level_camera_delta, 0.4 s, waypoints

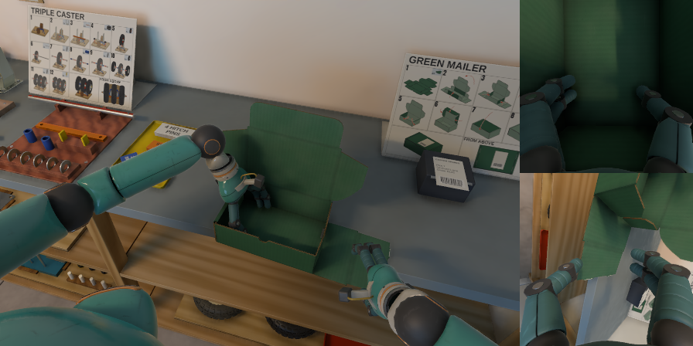R 222 627 379, -3 67 74, -10 -74 67, 69, tips 0 -44 146, 12 42 147, -12 43 146. L 1 669 552, 42 90 -14, -41 5 -91, 88, tips 0 53 146, 12 -52 147, -12 -52 146. Base. Camera 1551, 1 68 73, 100 -2 0

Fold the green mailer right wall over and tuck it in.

R502525502500500500501t500500500i500500500m500500500 L498515501501499501506t500504501i500499500m500496499 B500500500
